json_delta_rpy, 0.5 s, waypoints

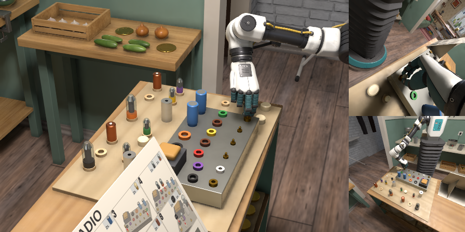R 393 -373 95, 0 0 -100, -6 100 0, 6, tips 14 35 124, 24 57 126, 6 56 125, -10 40 61, -21 39 55. Base. Camera 636 897 882, -2 -84 -53, -100 3 0

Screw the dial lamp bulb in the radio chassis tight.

{"arm": {"position": {"x": -1.1, "y": 0.4, "z": -0.1}, "rotation": {"roll": -0.1, "pitch": -0.4, "yaw": -48.8}, "grip": 0.00, "thumb": {"thumb_x": 2.1, "thumb_y": 14.3, "thumb_z": -5.0}, "index": {"index_x": -2.1, "index_y": -9.2, "index_z": -3.3}, "middle": {"middle_x": -0.1, "middle_y": -4.8, "middle_z": -2.7}, "ring": {"ring_x": 0.1, "ring_y": 1.6, "ring_z": -4.5}, "little": {"little_x": -0.5, "little_y": 1.4, "little_z": -3.8}}, "base": {"forward": -0.5, "left": 0.2, "turn_left": 0.0}}
